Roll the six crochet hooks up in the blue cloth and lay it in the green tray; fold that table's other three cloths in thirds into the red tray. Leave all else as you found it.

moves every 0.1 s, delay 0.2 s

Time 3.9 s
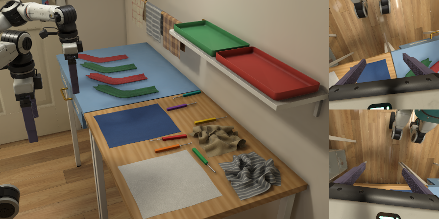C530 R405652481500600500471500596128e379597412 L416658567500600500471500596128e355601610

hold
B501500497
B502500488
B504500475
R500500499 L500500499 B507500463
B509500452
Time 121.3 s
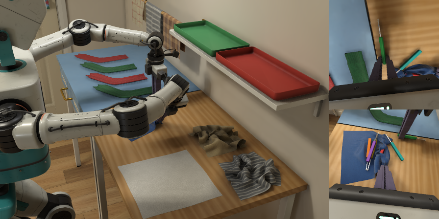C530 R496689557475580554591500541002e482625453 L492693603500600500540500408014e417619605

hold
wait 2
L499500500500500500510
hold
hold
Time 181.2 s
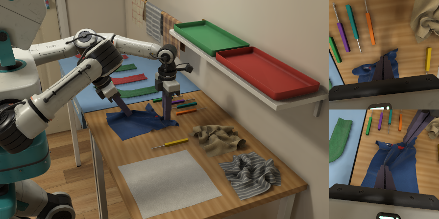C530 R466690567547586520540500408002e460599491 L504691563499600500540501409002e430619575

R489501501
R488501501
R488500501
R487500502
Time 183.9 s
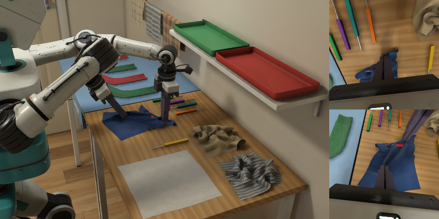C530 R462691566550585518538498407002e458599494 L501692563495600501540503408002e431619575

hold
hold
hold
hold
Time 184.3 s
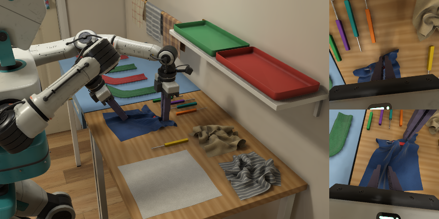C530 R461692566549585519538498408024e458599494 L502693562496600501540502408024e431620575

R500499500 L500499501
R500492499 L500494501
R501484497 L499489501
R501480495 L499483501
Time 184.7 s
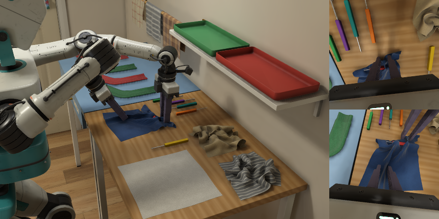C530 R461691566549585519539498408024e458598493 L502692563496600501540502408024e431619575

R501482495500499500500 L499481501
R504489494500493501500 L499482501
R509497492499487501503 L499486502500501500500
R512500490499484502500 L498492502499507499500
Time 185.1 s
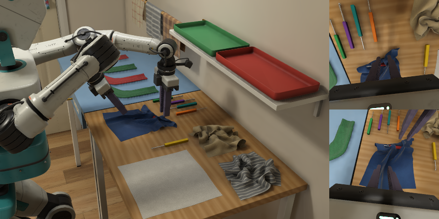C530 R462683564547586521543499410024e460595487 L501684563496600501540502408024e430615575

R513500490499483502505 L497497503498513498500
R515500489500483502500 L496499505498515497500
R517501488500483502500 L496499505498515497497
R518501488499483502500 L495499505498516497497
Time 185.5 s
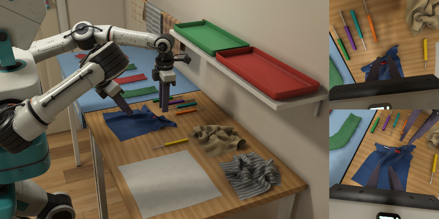C530 R468683559538587531564499423029e468596473 L500682565500600499525499403024e427611581

R518500488499483501500e510506467 L494499505498516497497
R519500487499483501500 L494499506498515497500
R520500486499483502504 L494500506498515498500
R521500486499483502500 L494500506498516498500
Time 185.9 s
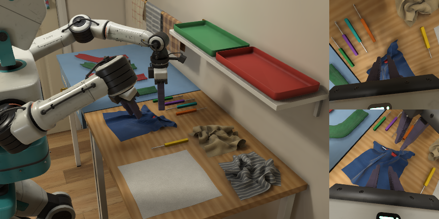C530 R476683554527588539582500443029e474600458 L498681567504600496501496400021e423609590

R520500487499483502505 L494500506498516497500
R519500487499483502500 L494499506498515497500
R520500487499483501500 L494499506498515497500
R520500487499483501500 L494500506498516497500
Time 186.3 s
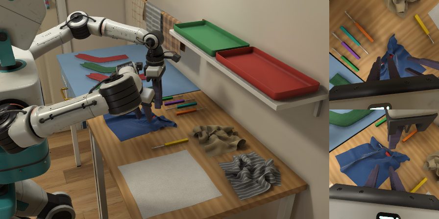C530 R485684548513589543594503466034e477607445 L495681570507599492476494403021e419608597

R518501488499483501503 L493500506498516498497
R517501489499483501500 L494500506498515498500
R517501490499483502500 L495500505498515497500
R515500491499483502500 L495500504498516497500e493501510
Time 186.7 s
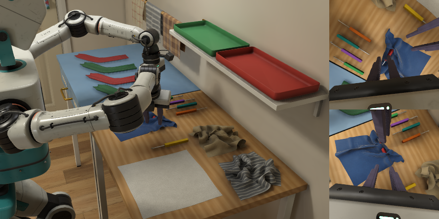C530 R494684543500590543600504491037e479615440 L492681572509599487453493412018e415609604

R513500492499483501503 L496500504498516498500
R510500493499483501500 L496500504498515498500
R508501494499484501500 L497500503498514497500
R505501497500490501500 L498500501499509498500
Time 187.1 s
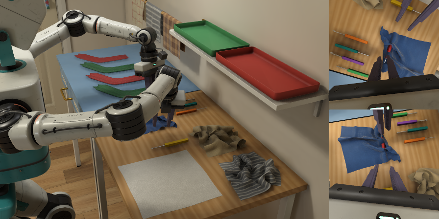C530 R500684539486591540598507517040e480620442 L490681574509598482433493426018e412610608

hold
hold
hold
R502500504498499498500 L500501501496503497500
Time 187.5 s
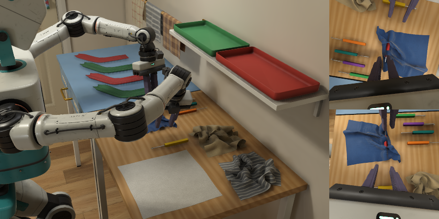C530 R501684538481590539596509526040e481622444 L490681574510598481427494432018e412611609

R504500510497497497503 L499502501492507493497
R504501516496496496500 L497503502490508492500
R506502517496496496504 L497503501490508492500
R507501518496496496500 L497504501490508492500
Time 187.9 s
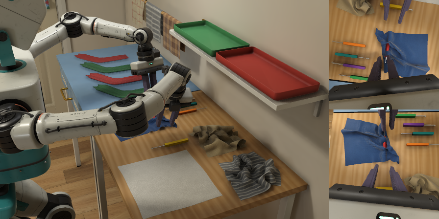C530 R502684542484592534595506530040e481621451 L489682575516594470421494438015e407615616

R507501520497496496505 L496505501490508492500
R507502520497496496500 L496505501490508491500
R506502519497496496500 L497504501490508491500
R505502516496496496500 L498505501490508492497
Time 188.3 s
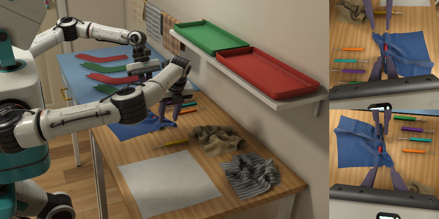C530 R505685551487595528593502536045e479620464 L488684575523586455414497450015e399622624

R504503512497497497500 L498505500490508493500
R502505507498498498500 L499506500494505496500
R501507503 L500506500
R500509501 L500506498
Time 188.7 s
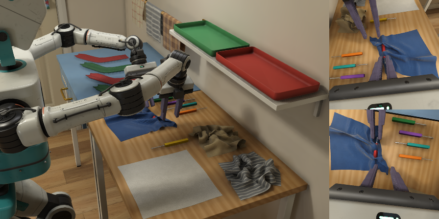C530 R506686556489597523592500540045e477621474 L487686575526577441409500459012e395630627

R500510501 L500507498500500500500
R500510501 L501508499
R499510501 L501507499
R499509500 L500505499
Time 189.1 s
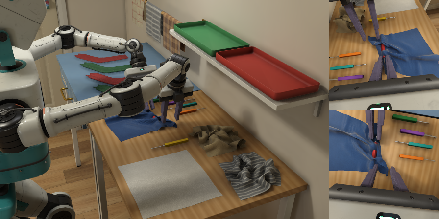C530 R507690557490597523592500540045e477623475 L487689575526577441409500460012e396632627

R500507500 L500504499
hold
L500501500
R500500500500500500460 L500500500500500500494
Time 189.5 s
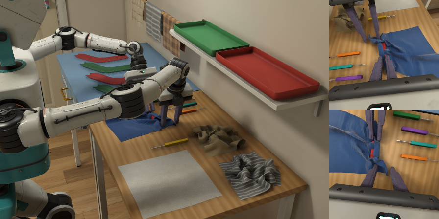C530 R506693557490597523592500540045e477625475 L487691574526577441409500460012e396633627

R500500500500500500460 L500501500500500500494
R500500500500500500460 L500500500500500500494
R500500500500500500460
R500500500500500500490 L500500500500500500495
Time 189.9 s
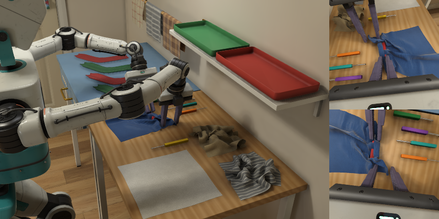C530 R506693557490597523592500540021e477625475 L487691574526577441409500459011e396633627

R500500500500500500495 L499501500500500500495
hold
hold
hold
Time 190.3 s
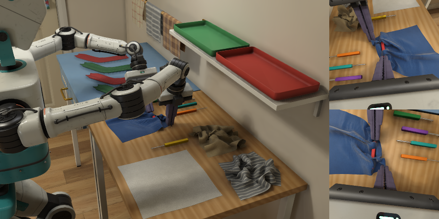C530 R506693557490597523592500540003e477625475 L487691574526577441409500459002e396633627

hold
hold
hold
hold
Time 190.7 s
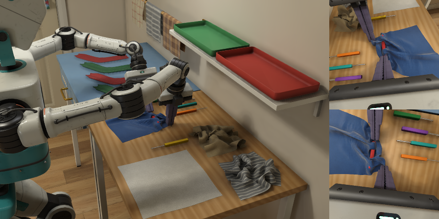C530 R506693557490597523592500540002e477625475 L487691574526577441409500460002e396633627

hold
hold
hold
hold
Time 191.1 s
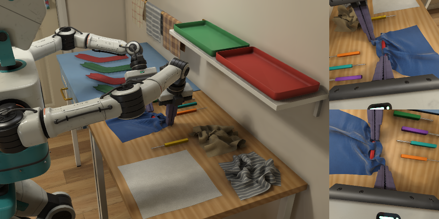C530 R506693557490597523592500540002e477625475 L487691574526577441409500459002e396633627

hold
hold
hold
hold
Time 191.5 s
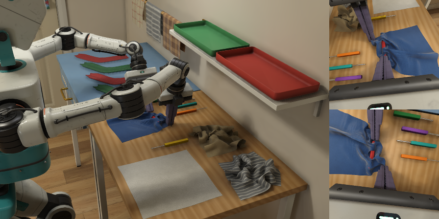C530 R506693557490597523592500540002e477625475 L487691574526577441409500459002e396633627

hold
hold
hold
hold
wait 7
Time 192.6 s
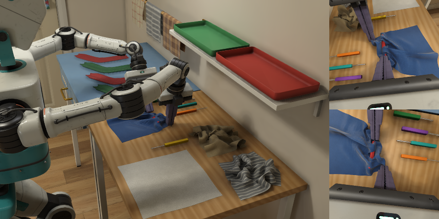C530 R506693557490597523592500540002e477625475 L487691574526577441409500459002e396633627

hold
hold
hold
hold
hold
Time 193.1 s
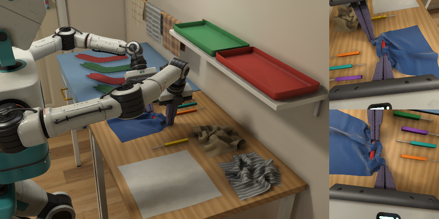C530 R506693557490597523592500540002e477625475 L487691574526577441409500459002e396633627

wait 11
R500500499
R499499497 L501500500
R498498496 L501499500
R498498495e501494493 L500498500
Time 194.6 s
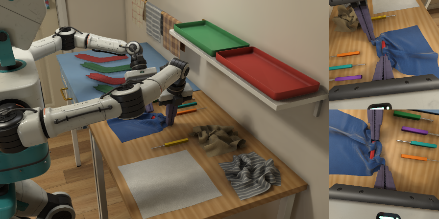C530 R506693556490597523592500540002e478624474 L487691574526577441409500459002e396633627

R498498495 L500498500
R498498495
R498498495 L500498500
R498498495
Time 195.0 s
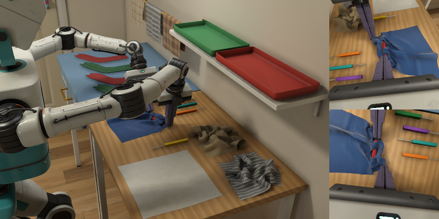C530 R505692554490597523592500540002e478622471 L487690575526577441409500459002e396632627

R498498495 L500498500
R498498496
R498498495 L500499500
R497499495 L500499500
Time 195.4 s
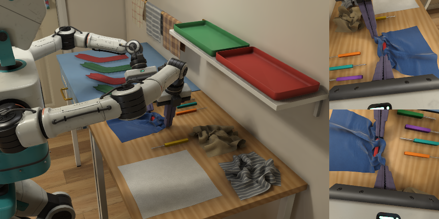C530 R504692552490597523592500540002e479621468 L487689574526577441409500459002e396632627

R498499495
R499499495
R499499494
R499500494
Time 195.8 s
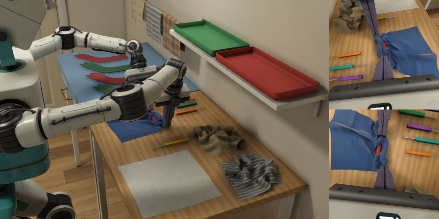C530 R504691550490597523592500540002e479621465 L487689575526577441409500459002e396632627

R499500495
R499500495
R499499495
R499499495
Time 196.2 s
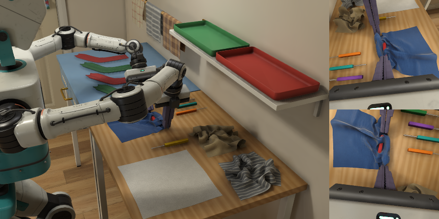C530 R503691547490597523592500540002e480620462 L487689575526577441409500459002e396632627

R499500494
R499500494
R500499494
R500499495 L500500500
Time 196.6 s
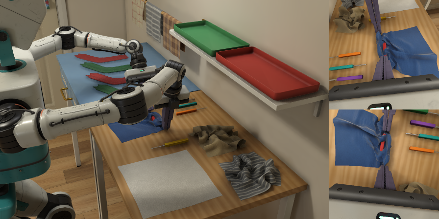C530 R503691545490597523592500540002e480620460 L487689574526577441409500459002e396632627

R500500494
R500500494
R500499494
R501499494
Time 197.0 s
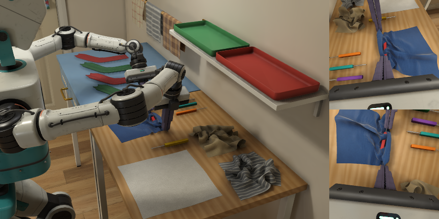C530 R503690542490597523592500540002e480620457 L487689574526577441409500459002e396632627

R503500494
R503500494
R502500494
R502500494
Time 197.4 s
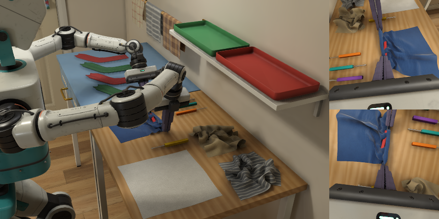C530 R503690540490597524592500540002e481620455 L487689574526576441409500460002e396632627

R503500494
R503500493
R503500492
R504500492
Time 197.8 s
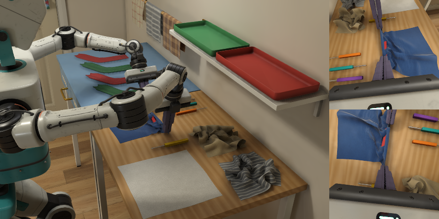C530 R504690538490597524591500540002e481620453 L487689574526576441409500460002e396632627

R504500491
R504500490
R505500490
R505500490
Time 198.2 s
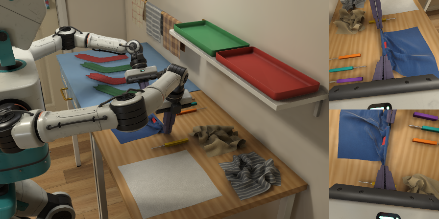C530 R504690536489596525591500541002e481620451 L488689573526575440408500460002e396632627

R505500490
R505500490
R505501491
hold
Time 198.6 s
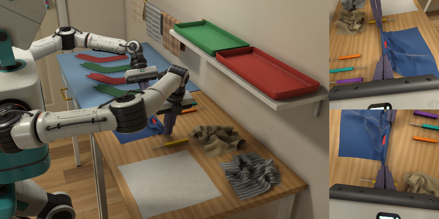C530 R505690535489596525591500541002e481620449 L488688572527575439408500460002e396632627

hold
hold
hold
R504496495 L499497508
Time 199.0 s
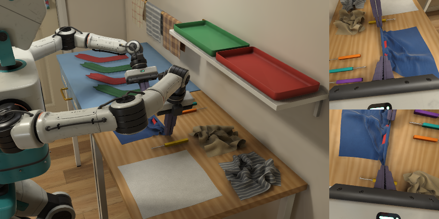C530 R505690534489596525591500541002e481620449 L488689573527575440408500460002e396632627

R504491497 L499493508
R504487498 L500489509e501488499
R503485498 L500487509
R504484499 L500485509
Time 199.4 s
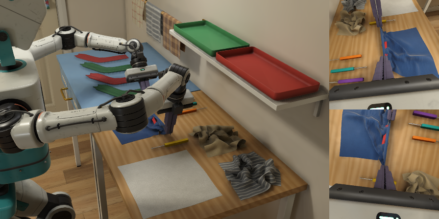C530 R505687535489596525591500541002e480619450 L488686573526575440408500460002e396630627

R504484500 L501485509
R503486500 L501487509
R504490500 L502491509
R507495501 L504496509
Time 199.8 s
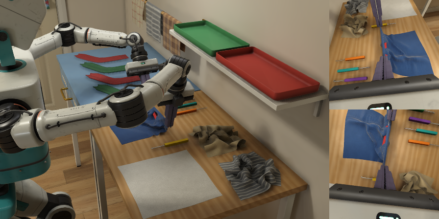C530 R506680536489596524591500541002e480616452 L489679575526575440408500460002e397627626

R510500503 L507500511
R512503503 L508503512
R513503503 L509504512
R513504503 L509505511
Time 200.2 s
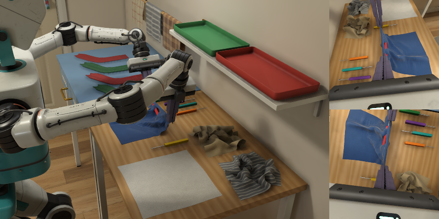C530 R508679539489596524591500541002e480616457 L491677577526576440408500460002e399627625

R512505502 L508506511
R510507500 L506508509
R508510498 L504510508
R507511498 L503511507
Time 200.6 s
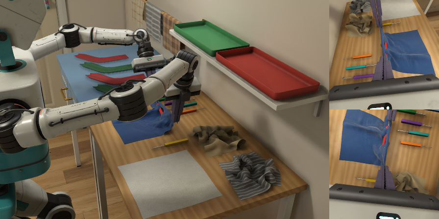C530 R512680541489596524591500541002e480618462 L495679580526576440408500460002e403629622

R506510497 L502510507
L501507506
R503502496
hold
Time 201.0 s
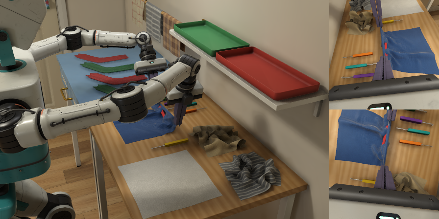C530 R514684542489596524591500541002e480620463 L497683580526576440408500460002e404631621

L499501506
R502501496 L498501505
R498501494 L495501503
R493501491e500493488 L490501501
R489500489 L486500498
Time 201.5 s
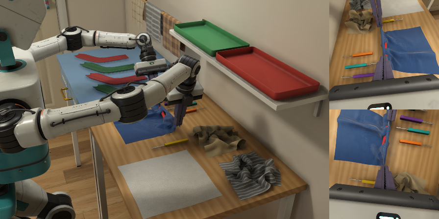C530 R513685542489596524591500541002e480620462 L496684580526576440408500460002e403631622

R486499488 L483501496
R485500488 L482501495
R485500489 L483501495
R488501490 L485501496
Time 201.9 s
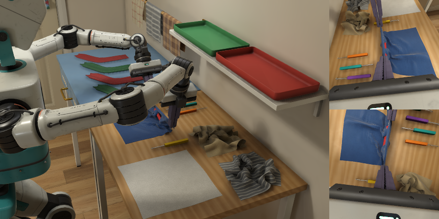C530 R507685538490596524591499540002e480617454 L490683576527576440409500460002e397630626

R491502491 L489502496
R497504492 L495504498
R503506493 L501506499
R506509494 L504508499
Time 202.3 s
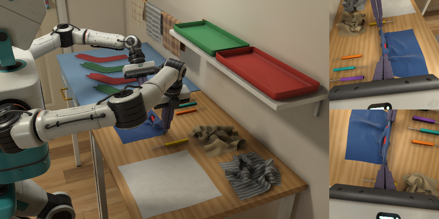C530 R503685535490597524592499540002e480617450 L486684573526576441409500460002e394630628

R507511494 L506509499
R507511493 L506509500e506499496
R508510494 L506508500
R509508495 L506506500
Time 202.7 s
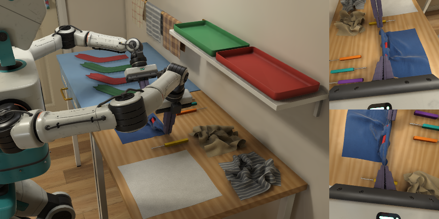C530 R505689534489597524591500540002e481619449 L488687572526576440408500460002e397631626

R509507496 L506506501
R508505496 L507505502
R507504497 L506504502501500500510
R505503497 L503502503501500500506
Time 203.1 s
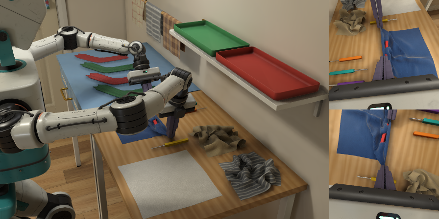C530 R508692533489596524591500540002e481621450 L491690571526576440408500460002e400632624

hold
hold
hold
L500500499501500501507
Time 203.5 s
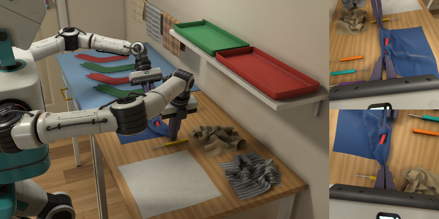C530 R509693532490597523592500540002e481621450 L492690572526576441408500460005e400632624

hold
hold
hold
L500500500
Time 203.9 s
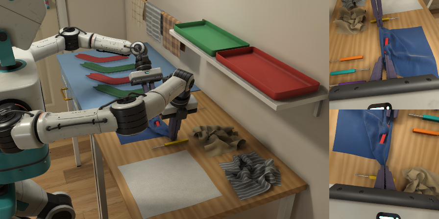C530 R509693532490597523592500540002e481621450 L492690571525577441408500460012e401632624

L500500500501500500500
L499497501505500502500
L498492503510500504503
L497489504513500505500
L496488505514500506504
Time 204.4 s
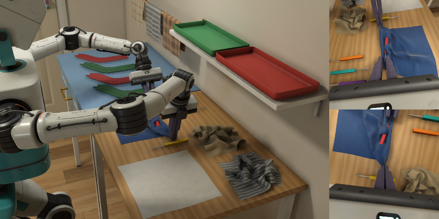C530 R509693532490597523592500540002e481621450 L492689572524580446408500460012e402628622

L496488505514500506500
L496488505513499506505
L495490504512499505500
L495492502512500505507
